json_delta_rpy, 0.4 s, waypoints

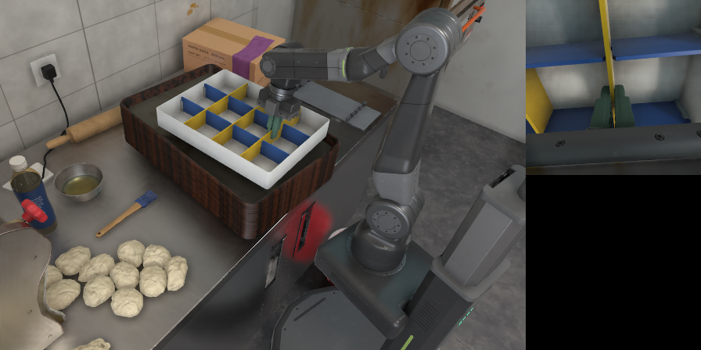R 435 103 1010, -5 17 -99, -96 -27 0, 3. Base. Camera -266 757 1766, 53 -48 -69, -61 -79 8

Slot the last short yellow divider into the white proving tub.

{"arm": {"position": {"x": 0.2, "y": 0.5, "z": -3.1}, "rotation": {"roll": 0.3, "pitch": 0.0, "yaw": 0.0}, "grip": 0.17}, "base": {"forward": 0.0, "left": 0.1, "turn_left": 0.0}}
